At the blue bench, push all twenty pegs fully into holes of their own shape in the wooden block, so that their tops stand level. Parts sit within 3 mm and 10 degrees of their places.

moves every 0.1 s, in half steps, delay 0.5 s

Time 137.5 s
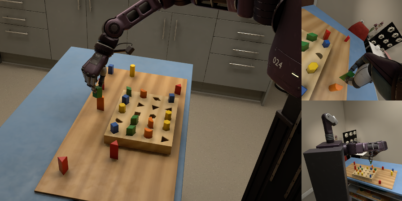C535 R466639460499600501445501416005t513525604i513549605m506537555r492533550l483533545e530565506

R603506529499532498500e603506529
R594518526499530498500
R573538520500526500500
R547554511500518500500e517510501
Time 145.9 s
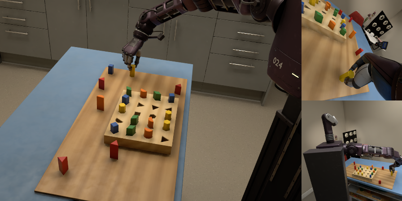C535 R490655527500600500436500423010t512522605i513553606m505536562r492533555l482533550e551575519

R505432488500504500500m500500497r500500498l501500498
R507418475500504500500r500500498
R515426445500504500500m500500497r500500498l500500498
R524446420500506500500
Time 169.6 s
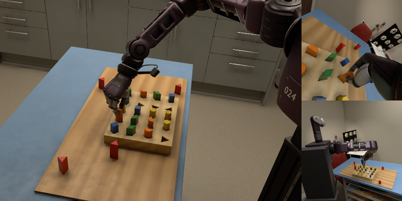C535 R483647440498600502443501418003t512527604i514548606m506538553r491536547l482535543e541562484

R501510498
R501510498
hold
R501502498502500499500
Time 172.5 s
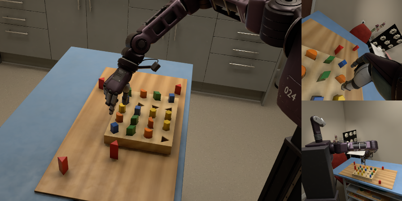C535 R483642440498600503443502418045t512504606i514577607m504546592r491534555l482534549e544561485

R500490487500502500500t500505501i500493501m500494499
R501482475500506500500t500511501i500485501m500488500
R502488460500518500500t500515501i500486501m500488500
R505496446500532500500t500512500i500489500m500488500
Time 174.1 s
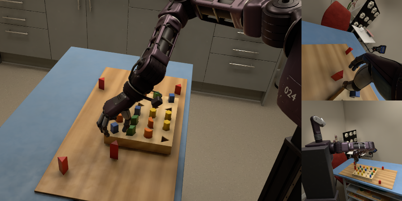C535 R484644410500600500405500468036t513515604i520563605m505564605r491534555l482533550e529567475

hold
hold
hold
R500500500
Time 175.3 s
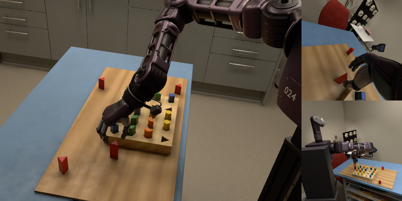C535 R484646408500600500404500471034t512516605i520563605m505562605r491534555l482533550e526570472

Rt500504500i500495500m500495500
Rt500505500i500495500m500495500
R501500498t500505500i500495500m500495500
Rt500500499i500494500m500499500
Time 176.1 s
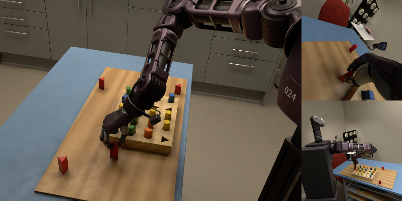C535 R484653408500600500404500471012t513527605i520551606m505551606r491534555l482533550e525574470

R502460499500494500500t501511498i499496498m500495498r500500497l500500498
R504436505500486500500i499495498l501500498
R511422515500476500500t501509498l501500498
R522426539500470500500r500500498l501500498
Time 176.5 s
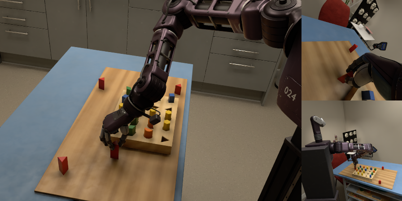C535 R484653408500600500404500471011t512525604i521546606m505551606r491534555l482533550e525574470

R536442562500466500500t501510497i498494498m500495498r500500498
R545464578499464498500t502511497m500494498r500500498l500500498
R551482587499462498500t502512496i498493497r500500498l500500498
R552492589499462498500r500501498
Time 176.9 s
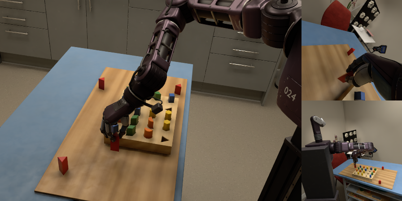C535 R485643409500600500406500465009t512527605i521547606m505550605r491534553l482533548e527570473

R550496589500464500500r500501498l500501498
R546498589500464500500
R546498589500464500500e569482515
R547502588500464500500e571500512
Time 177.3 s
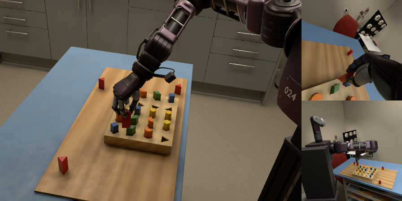C535 R492633423500600500418500443008t512527604i520547606m505549605r492533550l482533546e543561485

R549510586500464500500r500501499l500501499
R543524575500466500500
R531540555500472500500
R517544530500484500500t501510497i498494498r500501499
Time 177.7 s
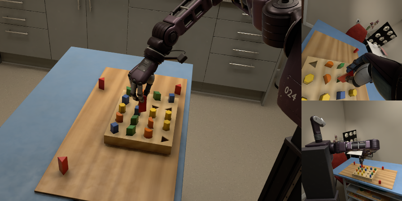C535 R503632442500600500436500423008t512528604i520547605m505549605r492534548l482534544e562555492

R506540513502492499500t501508498i499495498m500496498
R501526502
hold
hold
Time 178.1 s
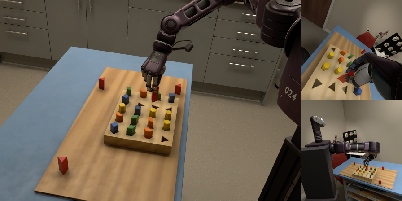C535 R512635459499600499456499410008t512528604i520547605m505549605r492535547l482535543e574556493

hold
hold
hold
R499500496
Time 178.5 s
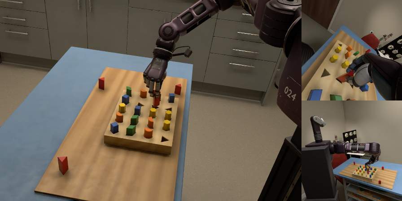C535 R513642462500600500461500408008t512527604i520547605m505549605r492536547l482535543e572559493

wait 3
R501500496500502500500
R501500496501506502500
R501502498503508503500
R501502498504508505500
R499504498501506504500
R499508498
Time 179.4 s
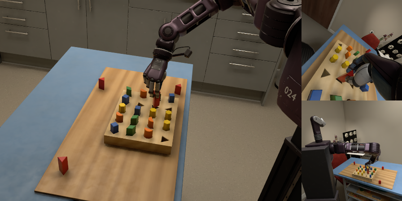C535 R513643462500600500461500408008t512527604i521547605m505549605r492536547l482535543e572559493

R499510498i499496499r500500501
R499512498
R499512498
R499510498
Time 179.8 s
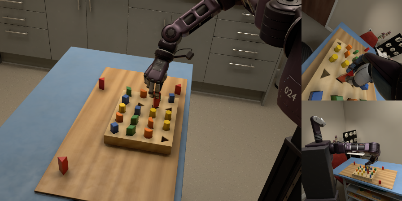C535 R514643462498600501457500410008t512527604i521547605m505549605r492536547l482535543e573559493

R499510496
R501510496
R501510498
R499512498502500499500
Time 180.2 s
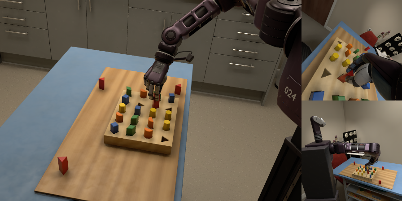C535 R513645462497600501456500410008t512527604i521547606m505550605r492536547l482535543e573560493

R499512498
R499510498
R499510498
R499510498
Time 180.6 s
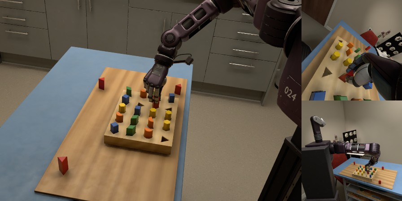C535 R513648462497600501455500410008t512527604i521547606m505550605r492536548l482535543e572561493

R501508498
R499504496
Rt502510497
R499502498t502511497i498495498m499495498
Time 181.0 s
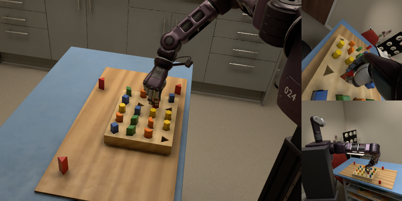C535 R513650462497600502455500410008t512527604i521547606m505550605r492536548l482535543e570561493

Rt502512496r500500499
Rt501507498i499497499m500497499
R499500498t500501500i500499500m501500500r500500501
R499498496t500498500i501502500m501502500r500500501
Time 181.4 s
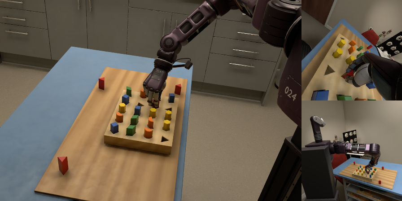C535 R513652462497600502456500410008t512527604i521547606m505549605r492536548l482535543e569562493

R501496496t500496500i500504500m500504500
Rt500492500i500511500m500508500r500500501l500500501
Rt501488500i500516499m500514500r500500503l500499503
R499500498t501493500i499512500m500510500l501499505
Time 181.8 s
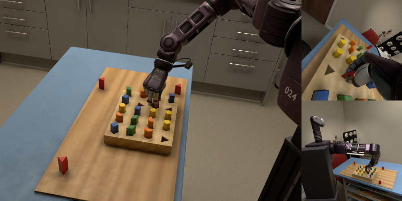C535 R513652462497600502456500410008t512527604i520547606m505549605r492536547l482535542e569562493

R499498498i499505500m500504500r500500503l500500503
R499490498l500500501
R502474499500504500500r500498503l500500501
R506464507500512500500r500498503
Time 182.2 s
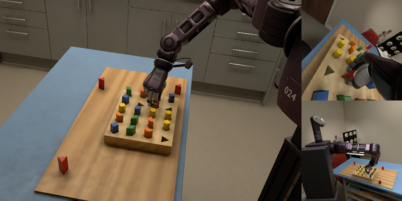C535 R513651462497600502455500410022t512521605i521555606m505556605r492536548l482535543e569562493

R515460521500524500500r500499503l500500501
R526466538498540499500l500500501
R539480559498554499500l501499502
R547496572499562498500
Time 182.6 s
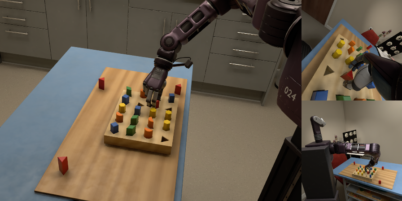C535 R513650462497600502455500411035t513516605i520563605m505563605r492535552l482534547e570562493

R550506577499566498500l500500501
R551512579498566499500l500500501
R549516579498566501500
R548518575500562500500
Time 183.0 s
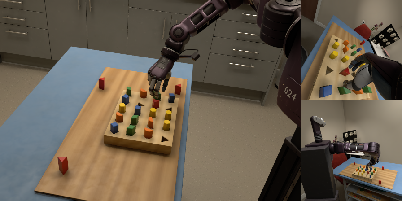C535 R517643468498600501437500423035t513516605i520563605m505563605r492534555l482534548e579557494

R544520568499554498500
R533520553499538498500
R521520533500520500500
R511516515
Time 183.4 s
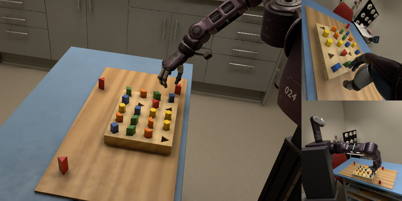C535 R528644485499600500408500460035t513516605i520563605m505563605r492534555l482533550e594554492

R503508503
R499502498502500499500
hold
hold
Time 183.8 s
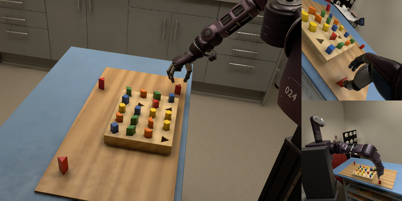C535 R536649498500600499400500493035t513516605i520563605m505562605r492534555l482533550e602555490

R499524498t500505500i500495500m500495500
R498544499
R497538497t500505500i500494500m500495500
R497520497t500504500i500494500m500495500
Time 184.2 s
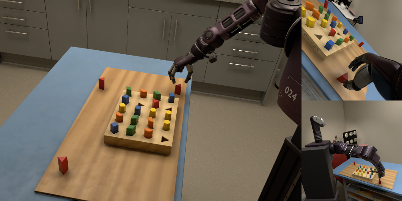C535 R537650500500600500400500495035t513516605i520563605m505563605r492534555l482533550e603558490

Rt500504500i500494500m500495500
Rt500504500i500494500m500495500
Rt500504500i500494500m500495500
Rt500505500i500494500m500495500
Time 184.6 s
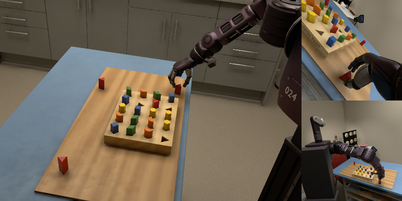C535 R537656500500600500400500494026t513520605i520558606m505558605r492534555l482533550e603562489

Rt500505500i500494500m500495500
Rt499500500i500493500m500500499
Rt500505498i499496498m500498498
R499496498t501510497i498496498m500496498r500500498l500500498
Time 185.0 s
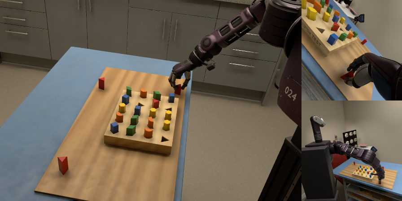C535 R537658500500600500400500494015t513524605i520551606m505552605r492534555l482533550e602565489

R499480498500498500500t502514496i498497498m500495498
R499458496500494500500t501510497r500500497l501500498
R495436489500484500500i499495498l501500498
R484424482500474500500i499494498r500500498
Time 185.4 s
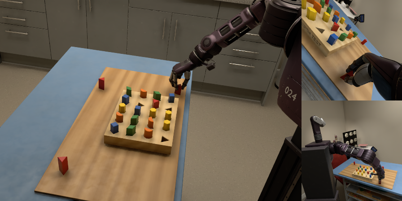C535 R537658500500600500400500494011t513525605i521546607m505550605r492534555l482533550e602565489

R466430464500466500500t501511497m499494498r500500498l500500498
R446448447499464498500t502512496i498494497r500500498l500500498e453458512
R432470435500462500500m500493497r500500498
R426486426500462500500i499493497r500500498l500500498
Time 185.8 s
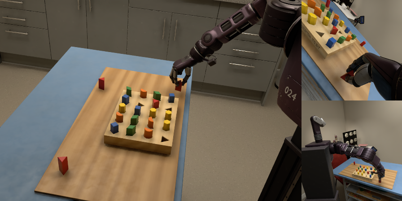C535 R537652500500600500400500491009t513527604i520547606m505550605r492534553l483533548e603561489

R425494424500462500500t501511497r499500498
R427498424500460500500
R425504424500460500500
R426510426500462500500r500501499l500501499
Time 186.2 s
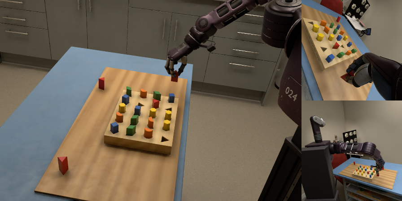C535 R529639492500600500405500468008t513528604i520547605m505549605r492534550l482533546e600552490

R434520434500468500500
R448530447501474502500
R469536466501484502500
R487532485
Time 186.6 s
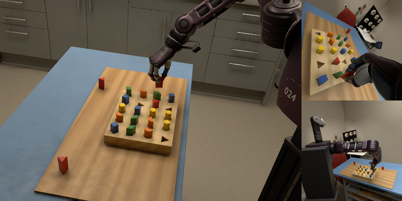C535 R514638477500600500418500442008t513527604i521546605m506549605r491534548l482533544e584551493

R499518496
R501506498500500500500
hold
hold
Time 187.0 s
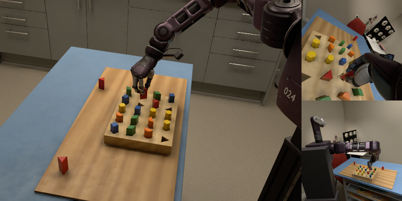C535 R501643465500600500433500426008t513527604i521546605m506549605r492534548l482534543e567557493

hold
R502500499502502501500
R504504499503504503500
R503508497
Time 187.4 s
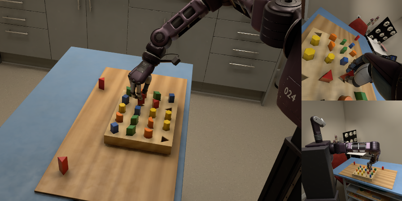C535 R500647464500600500434500425008t513527604i521546605m506549605r492534548l482534543e563560492

R501510498
R499510498
R499510498
R499510496
R499510496
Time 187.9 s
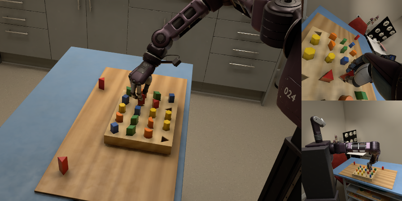C535 R501648464499600501433500426008t513527604i521546605m506549605r492534548l482534543e563559492

R501510498
R501508498
hold
hold
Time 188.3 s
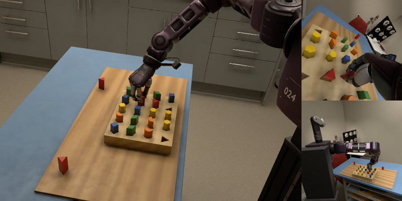C535 R501650464499600501432500426008t513527604i521546605m506549605r492534548l482534543e562560492

R501498498t501511497i498495498m499495498r500501500l500501500
Rt501504499i499498499m500498499
R499496498t500499500i500501500m500501500r500499500l500499500
R499494498t500497500i500502500m501503500r500499500l500499500
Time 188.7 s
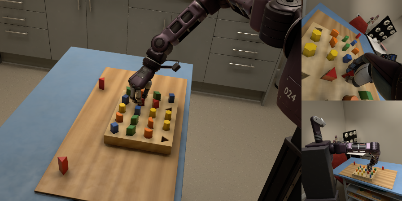C535 R500652464498600501432500426008t513527604i521546605m506549605r492534548l482534543e561561491

Rt500495500i500504500m500505500
R501500496t500488500i501514500m500513500r500500503l500500502
R501500498i499515500m500512500r500499503l501499503
R499494498t499495500i499510500m500507500r500500505l500501504
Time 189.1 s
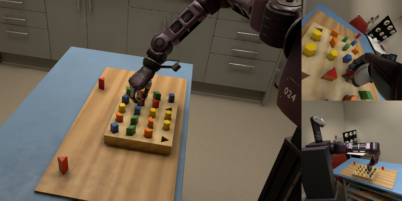C535 R501652464499600501433500426009t514527604i521547605m505549605r492535548l482535543e561561491

R498478499i499503500r500500504l501499504
R496462501502504499500
R483456513500514500500r500500502l501499502
R467460529500524500500
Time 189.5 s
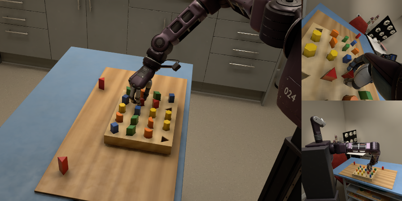C535 R501652464499600501433500426027t513518605i522557605m506559605r492534549l481534544e561561491

R451474544500532500500r500500501l500500501
R440488551500536500500r500500501
R437498553500536500500
R437504553500536500500
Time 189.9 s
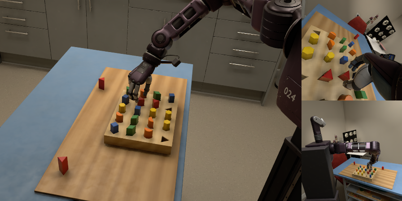C535 R500647465499600502431500428035t513516605i520563605m506563605r492534554l482533549e563559492

R437506555500538500500i499500500
R439508554500538500500
R439510554500536500500
R439512554500536500500
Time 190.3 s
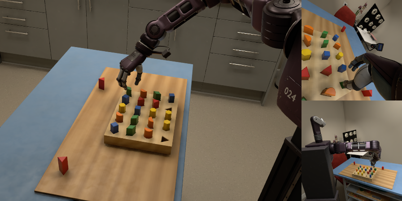C535 R489642475499600501416500445035t513516605i520563605m506563605r492533555l482532550e561558492

R440512551502532501500
R446514548502528501500
R462516534502518499500
R479518519
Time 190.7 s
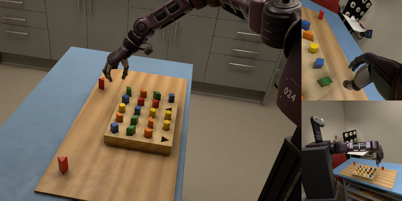C535 R476644486500600500405500470035t513516605i520563605m506563605r492534555l482532550e552560489

R492512507
R500504500501500502500
hold
hold
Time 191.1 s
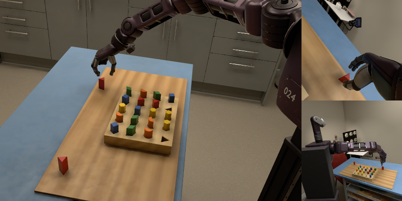C535 R464647497500600500400500491035t513516605i520563605m506563605r492534555l482532550e540565483

hold
hold
R501496496
hold
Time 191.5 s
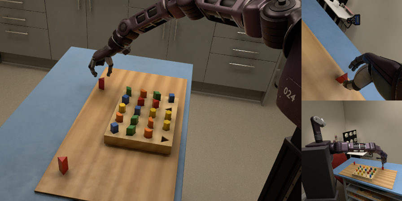C535 R462649499500600500400500492035t513516605i520563605m506563605r492534555l482532550e536569480

R503496497
hold
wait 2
R501522496t500506500i500495500m500495500
R501542496
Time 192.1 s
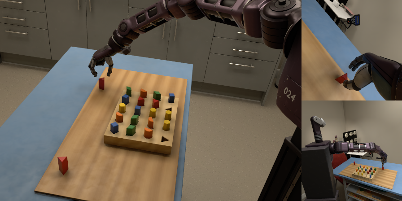C535 R462649499500600500400500492035t513516605i520563605m506563605r492534555l482532550e536569480

R501538496t500505500i500495500m500495500
R501518498t500505500i500495500m500495500
R503506497t500505500i500495500m500495500
R503500497i500495500m500495500
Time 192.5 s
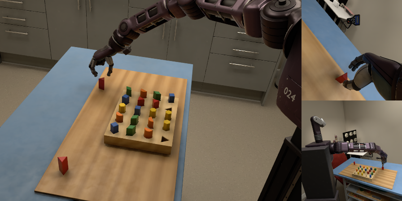C535 R463649499500600500400500492034t513516605i520563605m506563605r492534555l482532550e536568480

Rt500505500i500495500m500495500
Rt500505500i500494500m500495500
Rt500500499i500494500m500497500
Rt500500499i500493499m500500499
